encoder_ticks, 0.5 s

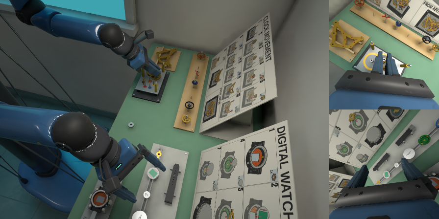R joints 20 -13 119 0 -66 -142, 468 -355 986, 60 -22 -77, -71 -59 -39, 94. L joints -26 -7 104 -23 -62 -144, 511 89 937, 67 5 -74, 9 -100 0, 12. Torso joints 802. Base. Camera 478 -520 1520, 8 58 -81, 100 -6 5
2272,1900,3405,2047,1293,430,94,1750,1974,3227,1787,1348,407,12,802,0,0,2048

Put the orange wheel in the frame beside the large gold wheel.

2272,1900,3405,2047,1293,430,94,1755,1982,3278,1798,1293,382,32,802,0,0,2048
